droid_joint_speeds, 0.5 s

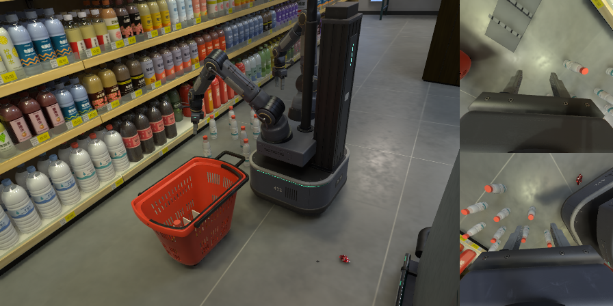R joints -56 12 -82 121 -9 48 100, 321 -340 482, 0 -1 -100, -87 50 0, 58. L joints 1 43 -2 92 -35 39 60, 546 245 378, 16 6 -99, 61 -79 5, 58. Torso joints 31. Base. Camera -654 1373 1198, 55 -65 -52, -79 -61 -8

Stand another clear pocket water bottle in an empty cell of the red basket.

[-0.01, 0.00, 0.00, 0.00, 0.00, 0.00, 0.00, 0.47, -0.16, 0.51, 0.20, -0.52, -0.16, 0.11, -0.31, 0.47, 0.000, 0.000, 0.000, 0.000]
